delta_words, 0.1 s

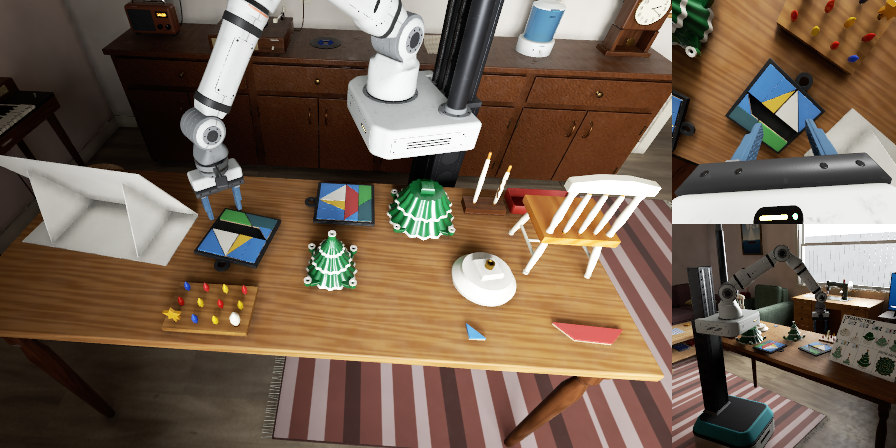R -262 631 674, 0 100 0, -85 0 -53, 60. Base. Camera 774, 1 71 71, 100 -2 0

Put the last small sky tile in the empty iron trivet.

R near 1 tipaway 0 close 1 B499498533
